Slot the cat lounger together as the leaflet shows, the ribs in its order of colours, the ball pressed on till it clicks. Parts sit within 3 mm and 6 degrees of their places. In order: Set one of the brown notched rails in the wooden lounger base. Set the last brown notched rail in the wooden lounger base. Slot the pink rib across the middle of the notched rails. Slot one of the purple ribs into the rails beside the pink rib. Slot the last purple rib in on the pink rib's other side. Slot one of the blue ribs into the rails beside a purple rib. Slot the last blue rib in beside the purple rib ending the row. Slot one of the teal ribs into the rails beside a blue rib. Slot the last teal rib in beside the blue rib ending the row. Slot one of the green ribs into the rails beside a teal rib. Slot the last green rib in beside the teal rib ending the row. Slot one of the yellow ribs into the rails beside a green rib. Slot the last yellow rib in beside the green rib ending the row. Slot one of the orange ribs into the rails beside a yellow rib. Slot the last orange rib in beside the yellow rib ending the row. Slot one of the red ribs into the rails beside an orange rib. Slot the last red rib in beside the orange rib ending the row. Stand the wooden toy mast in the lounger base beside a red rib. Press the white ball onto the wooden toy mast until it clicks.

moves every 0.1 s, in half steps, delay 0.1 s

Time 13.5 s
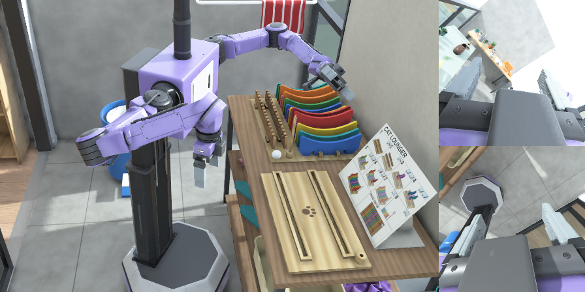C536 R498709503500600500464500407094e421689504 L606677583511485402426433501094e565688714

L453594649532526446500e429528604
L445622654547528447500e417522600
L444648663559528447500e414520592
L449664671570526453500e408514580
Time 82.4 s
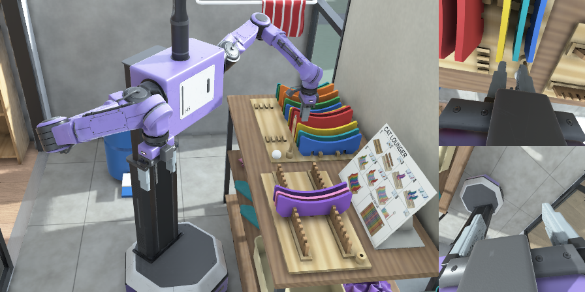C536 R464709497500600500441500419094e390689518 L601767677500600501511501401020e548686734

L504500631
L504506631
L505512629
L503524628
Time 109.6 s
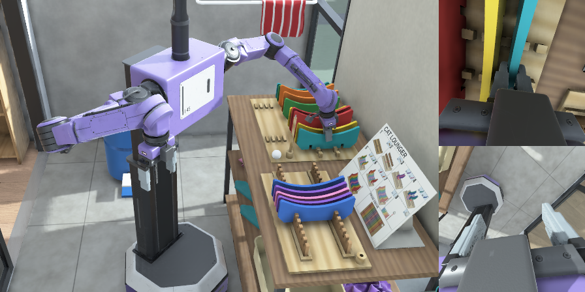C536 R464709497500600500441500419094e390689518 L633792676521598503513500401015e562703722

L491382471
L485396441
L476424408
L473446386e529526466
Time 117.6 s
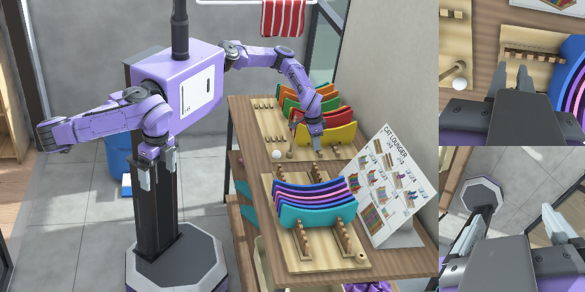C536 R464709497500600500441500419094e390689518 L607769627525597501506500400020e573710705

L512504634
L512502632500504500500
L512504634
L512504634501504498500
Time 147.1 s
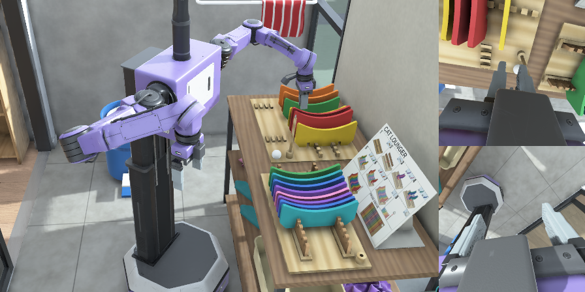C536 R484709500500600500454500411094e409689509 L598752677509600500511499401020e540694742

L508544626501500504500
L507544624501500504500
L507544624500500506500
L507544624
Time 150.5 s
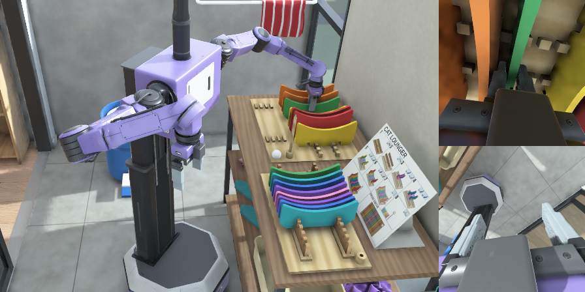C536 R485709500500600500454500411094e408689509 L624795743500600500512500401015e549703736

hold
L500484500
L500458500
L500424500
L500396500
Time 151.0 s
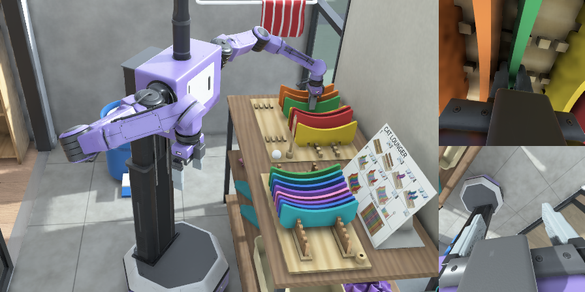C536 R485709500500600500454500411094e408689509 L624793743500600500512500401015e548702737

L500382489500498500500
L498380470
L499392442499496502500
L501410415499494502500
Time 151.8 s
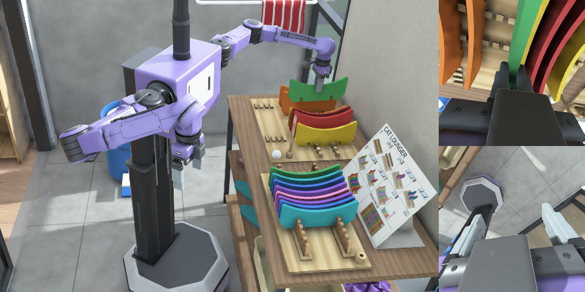C536 R485709500500600500454500411094e408689509 L624758725500600500517500401015e542696741

L499452379499492502500
L500456377499492502500
Re501500498 L500458377500492500500e544506467
L500460377500492500500e546508461
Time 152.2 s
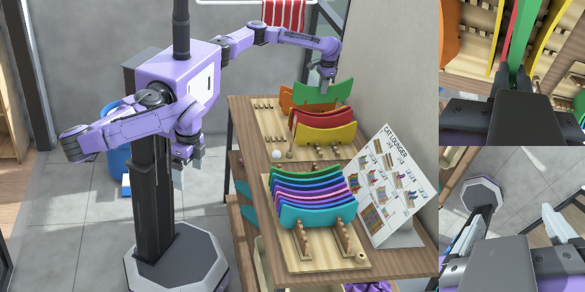C536 R485709500500600500454500411094e408689509 L624749702500600500522500402015e548696737

L498462376498490499500e550506454
L498466376498490499500e552504449
L498474374498490499500
L498488374500492500500
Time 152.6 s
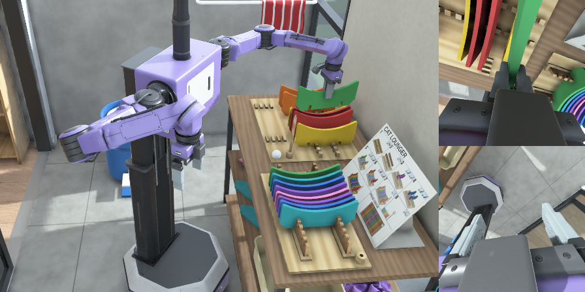C536 R485709500500600500454500411094e408689509 L623742680500600500528500404015e557697730

L499504372500492500500
L499516372500492500500e548508426
L501524373498490499500e545514421
L500530375498490499500
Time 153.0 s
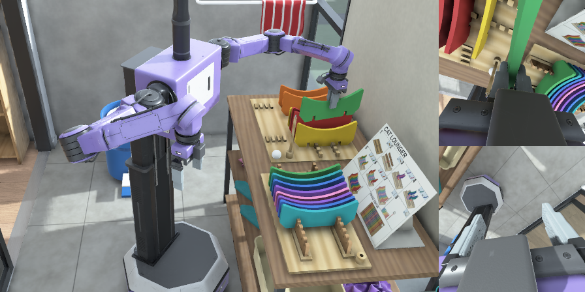C536 R485709500500600500454500411094e408689509 L623742657500600501533501406015e566697717

L500532377498492499500
L498532376500492500500
L498530374500492500500e528512398
L498532374499490497500e523516394
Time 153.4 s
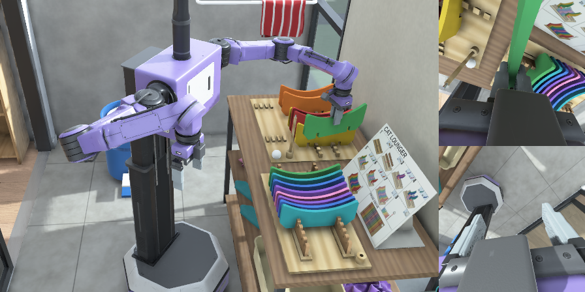C536 R485709500500600500454500411094e408689509 L623747634499600500538501408015e573699701

L500532375499492497500e513518392
L500532377499492497500e506514388
L499528389498492499500e501508392
L499526408e493510408
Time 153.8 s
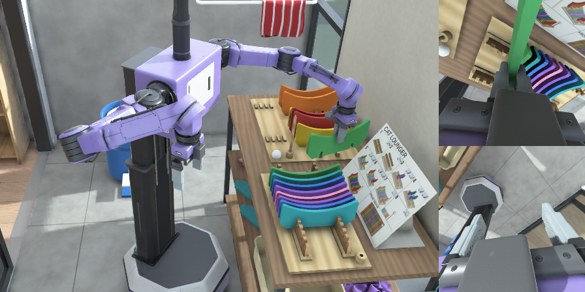C536 R485709499500600500454500411094e408689509 L623753611499600500543501410015e577701680

L501516439499496497500
L500508470
hold
hold
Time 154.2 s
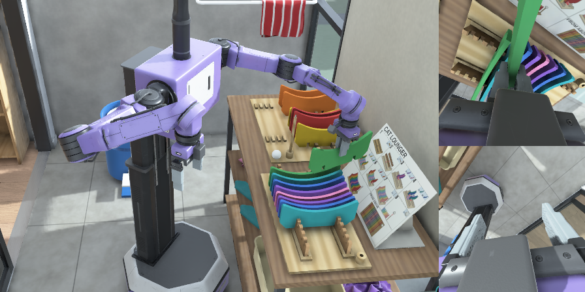C536 R485710499500600500454500411094e408689509 L623757598500600500546500411015e575702667

hold
hold
B500500496
B500500484
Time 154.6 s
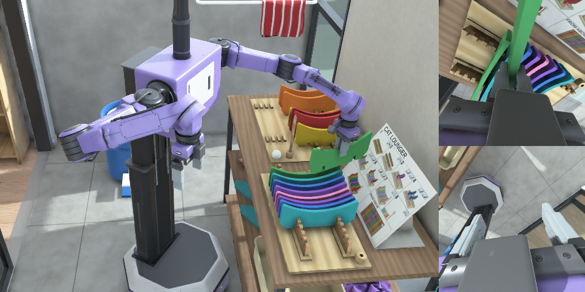C536 R485709500500600500454500411094e408689509 L623757598500600500546500411015e575702667

B500500466
R496500499 L499498497 B500500450
L496498494 B500500439
R492500497 L496498494 B500500433
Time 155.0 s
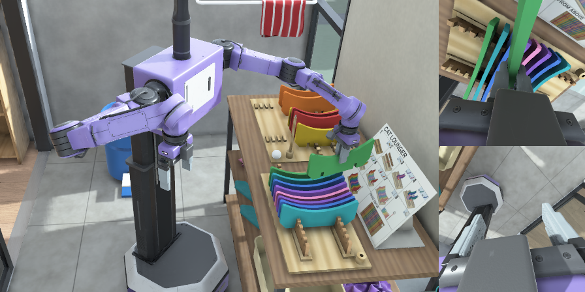C536 R473709498500600500447500415094e398689514 L620757584500600500538500408015e578702657

B500500431
B500500436
B500500445
B500500459
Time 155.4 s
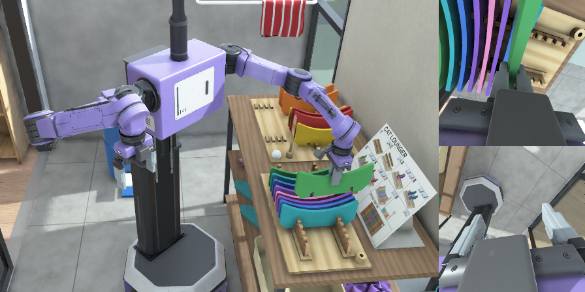C536 R446709498500600500431500427094e375688529 L606757553500600500519500402015e580702633

R504500501 B500500476
L504500501
R506500500 L505500504
hold
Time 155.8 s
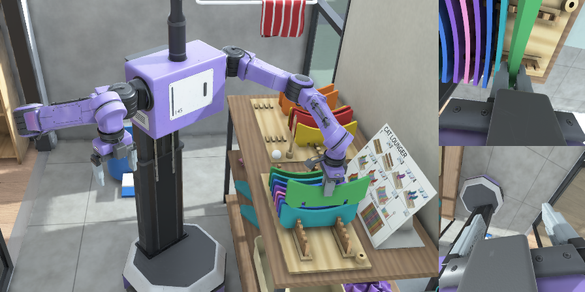C536 R434709500501600500425500433094e367689536 L599757541500600500511500401015e580702623

hold
hold
hold
L498518499
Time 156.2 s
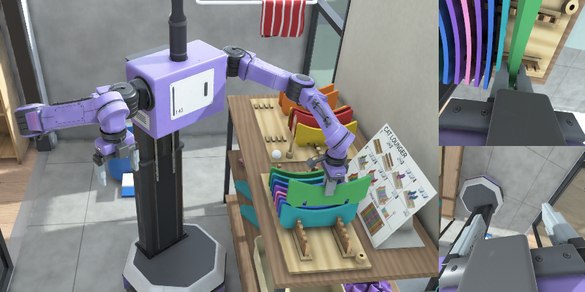C536 R436709500500600500426500433094e368689536 L600757542500600500512500401015e580702624

L500540500
L500566500
L500578500e492536493
L498574499e491536497
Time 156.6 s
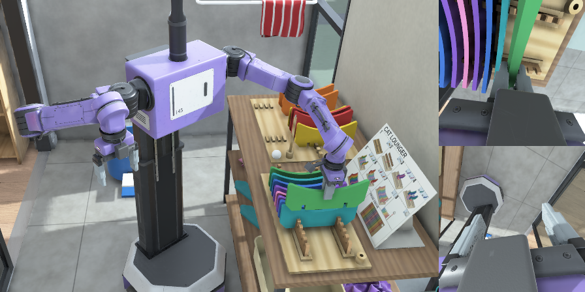C536 R435709500500600500426500433094e368689536 L600763542500600500512500401015e580704623

L500558500e492528499
L500532500
hold
hold
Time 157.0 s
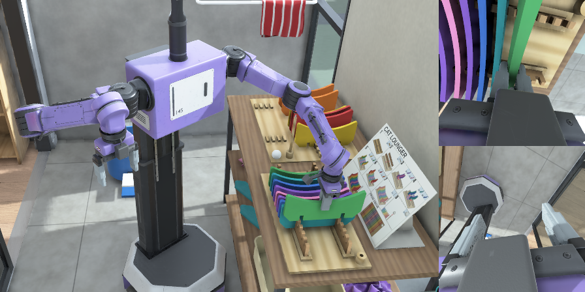C536 R435709499500600500426500433094e368689536 L600774542500600500511500401015e578710623

hold
L500508500
L500518500
L500528500
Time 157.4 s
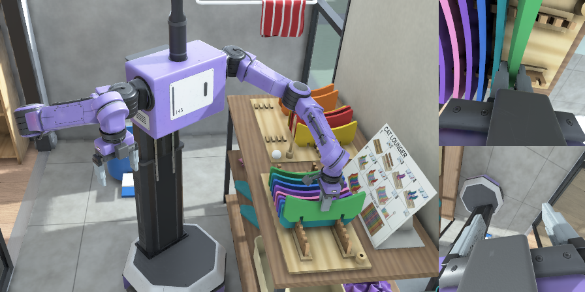C536 R435709500500600500426500433094e368689536 L600775542500600500512500401015e578710623

L500532500
L499532502
L499532504
L499528502
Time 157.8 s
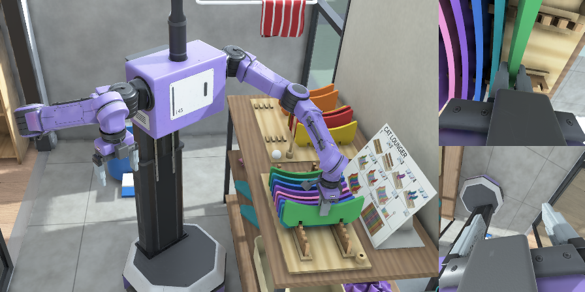C536 R435709500500600500426500433094e368689536 L600781542500600500512500401015e577712622

L501522498
L502514494
L502508494
L501506498
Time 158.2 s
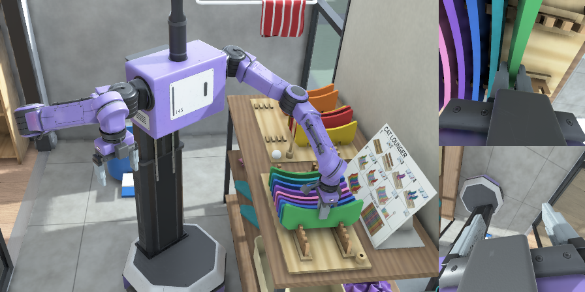C536 R435709500500600500426500433094e368689536 L600784542500600500512500401015e576713621

L501504504
L500504506
L499506508
L501508504
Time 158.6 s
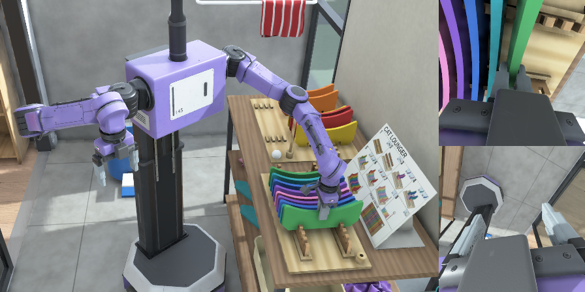C536 R435709500500600500426500433094e368689536 L600785542500600500511499401014e576714621

L500512500
L501518498e490514492
L501522498
L500526500
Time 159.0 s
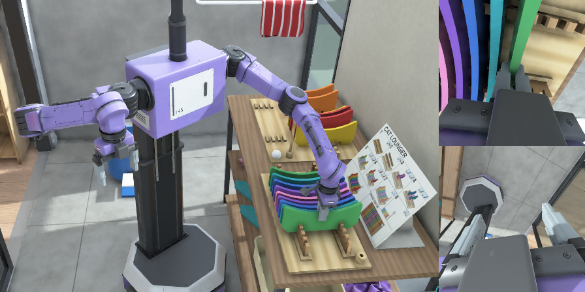C536 R435709500500600500426500433094e368689536 L600787542500600500511500401011e575714621

L500524500
hold
L500508500
hold
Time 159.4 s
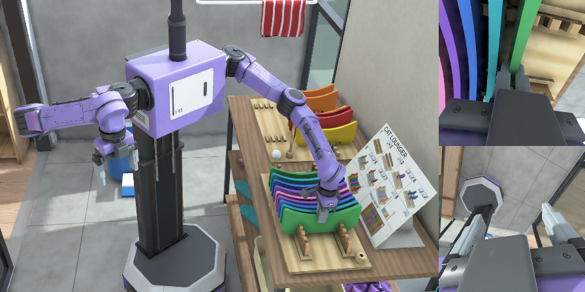C536 R435709500500600500426500433094e368689536 L600789542500600500511500401011e574716620

hold
L500508500500500500510
L500508500500500500509
hold
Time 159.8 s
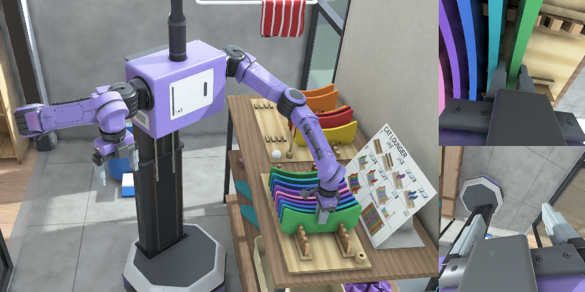C536 R435709500500600500426500433094e368689536 L599790542500600500511500401020e574716620

hold
L500484500
L500458500
L502428501
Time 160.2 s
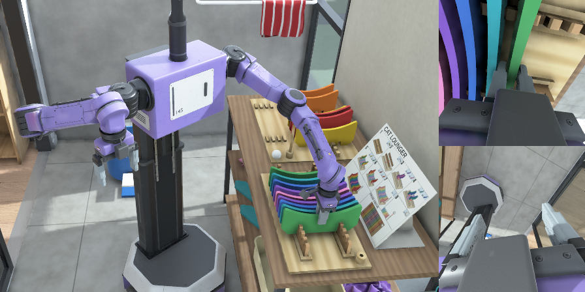C536 R435709500500600500426500433094e368689536 L599789542500600500511500401020e574716620

L501400503e525462520
L502398524e535464538
L503414556501500498500e546470572
L506446591e552480604
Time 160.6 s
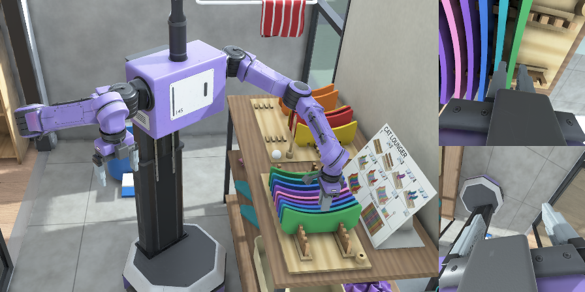C536 R435710499500600500426500433094e368689536 L600773544500600500511500401020e579710624

L509476616e549488619
L510498627503500499500e537496628
L509508629503500499500
L507508628
